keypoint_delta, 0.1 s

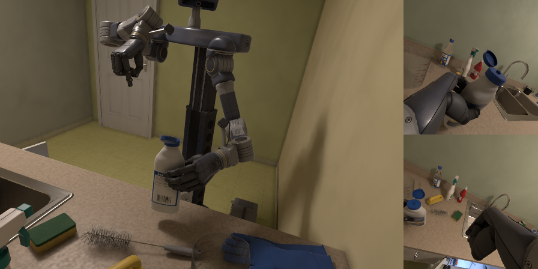R -208 160 731, 6 98 -16, -48 -11 -87, 0, tips 21 44 80, 17 48 125, 6 44 75, -10 40 66, -22 39 60. L -43 360 560, -92 39 8, 15 15 98, 42, tips 15 -17 124, 20 -74 125, 3 -74 125, -13 -74 122, -27 -71 109. Camera 1437, 5 39 92, 99 -12 0

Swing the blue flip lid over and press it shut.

R512503463509497480512494479t501500500i500500500m499500500r500500500l500500501 L466495515502499496498495528t505459486i500523494m501513497r501505499l500500500
